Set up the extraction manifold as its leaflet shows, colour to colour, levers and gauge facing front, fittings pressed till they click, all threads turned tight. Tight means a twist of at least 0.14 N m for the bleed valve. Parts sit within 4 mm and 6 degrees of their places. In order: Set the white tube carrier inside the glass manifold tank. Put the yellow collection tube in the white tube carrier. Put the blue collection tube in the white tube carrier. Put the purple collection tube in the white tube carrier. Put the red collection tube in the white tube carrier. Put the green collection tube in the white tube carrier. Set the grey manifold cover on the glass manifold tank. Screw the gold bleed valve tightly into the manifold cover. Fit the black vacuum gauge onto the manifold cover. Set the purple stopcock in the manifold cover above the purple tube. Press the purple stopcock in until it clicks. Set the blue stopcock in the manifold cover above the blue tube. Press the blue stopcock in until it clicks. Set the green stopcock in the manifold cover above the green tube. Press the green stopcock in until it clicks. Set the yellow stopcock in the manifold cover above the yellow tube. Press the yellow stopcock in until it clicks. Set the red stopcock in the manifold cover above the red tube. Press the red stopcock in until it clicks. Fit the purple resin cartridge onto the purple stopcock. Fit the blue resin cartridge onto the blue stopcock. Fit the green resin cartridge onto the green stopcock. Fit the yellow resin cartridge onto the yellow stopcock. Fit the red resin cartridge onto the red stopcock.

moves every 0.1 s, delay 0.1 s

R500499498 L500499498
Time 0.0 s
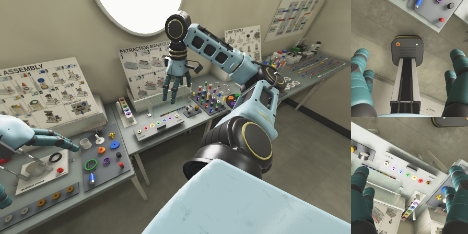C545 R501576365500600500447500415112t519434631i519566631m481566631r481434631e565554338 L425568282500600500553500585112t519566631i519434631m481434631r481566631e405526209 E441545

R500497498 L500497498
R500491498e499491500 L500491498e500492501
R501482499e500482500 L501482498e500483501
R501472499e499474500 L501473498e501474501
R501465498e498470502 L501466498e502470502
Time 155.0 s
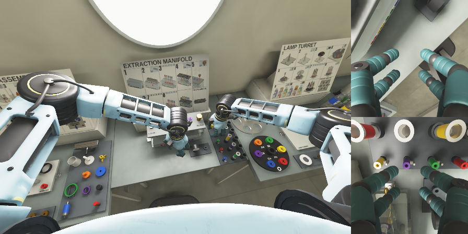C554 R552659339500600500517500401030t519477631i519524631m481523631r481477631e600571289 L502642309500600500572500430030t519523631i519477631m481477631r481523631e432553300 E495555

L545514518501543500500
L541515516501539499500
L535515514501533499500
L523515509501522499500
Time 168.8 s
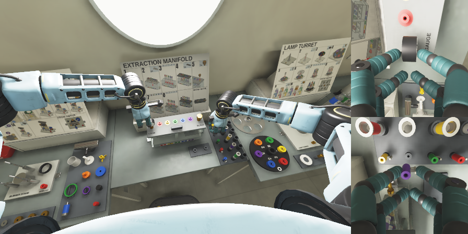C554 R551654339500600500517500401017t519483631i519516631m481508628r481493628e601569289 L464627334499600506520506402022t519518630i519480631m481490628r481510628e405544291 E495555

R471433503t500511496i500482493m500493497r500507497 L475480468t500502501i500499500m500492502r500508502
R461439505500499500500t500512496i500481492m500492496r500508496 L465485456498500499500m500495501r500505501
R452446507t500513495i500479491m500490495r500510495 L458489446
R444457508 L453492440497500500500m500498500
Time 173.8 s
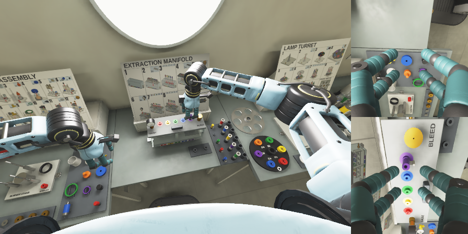C554 R515628346496600498517499402028t519478631i519523631m481522631r481479631e580564304 L432623293500600500520500402032t519524631i519476631m481476631r481523631e373546250 E495555

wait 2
R501500500t500505500i500494500m500495500r500505500
R501501500500500499500
R500502501m500495500r500505500
R500503500501500498500t500505500i500494500m500495500r500505500
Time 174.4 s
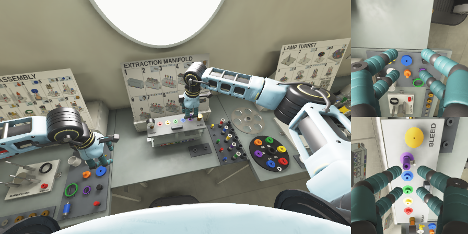C554 R515628346497600498517499402020t519482631i519518631m481518631r481482631e580564304 L432623293500600500520500402032t519524631i519476631m481476631r481523631e373546250 E495555

R500503501i500494500m500495500r500505500
R500503501501500498500t500505500i500494500m500495500r500505500
R500502501t500505500i500494500m500495500r500505500
R500503500501499499500t500505500i500494500m500495500r500505500
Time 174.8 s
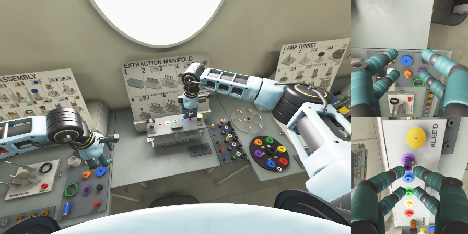C554 R514629347499600499517499402008t519487631i519512631m481513631r481487631e579565305 L432623293500600500520500402032t519524631i519476631m481476631r481523631e373546250 E495555

R500506500501499499500t500505500i500494500m500495500r500505500
R500510499t500505500i500495500m500495500r500505500
R500513499t500505500m500495500r500505500
R501514499t500509496i500485493m500486494r500513494
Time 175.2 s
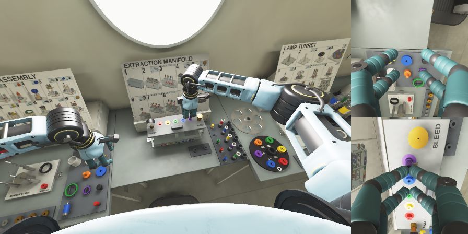C554 R514631347500600500518500402000t519492631i519507632m481508631r481492631e578565305 L432623293500600500520500402032t519524631i519476631m481476631r481523631e373546250 E495555

R501514499t500523486i500466476m500467477r500533477
Rt500533474i500454455m500456456r500544456
Rt500534472i500453450m500455451r500545452
Rm500455452
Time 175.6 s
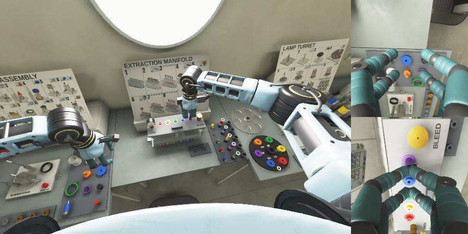C554 R514632348501600501518501402000t519494630i519505631m481504630r481496630e577566306 L432623294500600501520500402032t519524631i519476631m481476631r481523631e373546252 E495555

Rr500544453
hold
R502511500t500534473i500454452m500456454r500544454
R502503500t500524483i500463469m500465470r500535470
R502493500t500502496i500491492m500492493r500508493
R504484498t500485500i500515500m500516500r500484500e508490500
